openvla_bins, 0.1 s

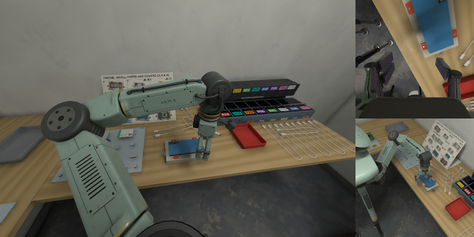R 101 108 491, 1 79 62, 27 -59 76, 91. Base. Camera 518, 0 -79 -62

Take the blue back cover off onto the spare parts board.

119 126 139 128 116 120 193 128 128 128
